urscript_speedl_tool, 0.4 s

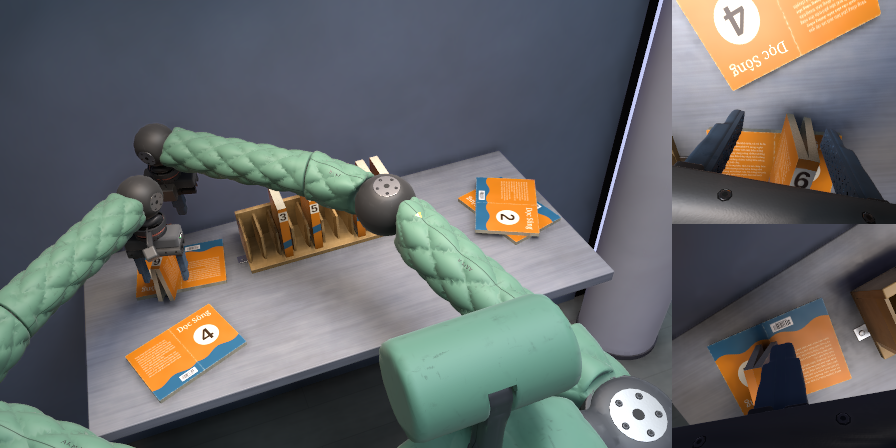R -430 921 1140, 0 98 18, 100 0 2, 0. L -440 955 958, 0 100 -3, -100 0 -2, 73. Base. Camera 1067, -5 66 75, 100 8 0

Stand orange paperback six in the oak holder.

speedl(in_tool([0.003, -0.001, -0.015, 0.00, 0.00, 0.00]), a=5) # right
rq_move(255) # right
speedl(in_tool([-0.001, 0.005, 0.001, 0.00, 0.00, 0.00]), a=5) # left
rq_move(71) # left
set_base([0.000, 0.000, 0.000])
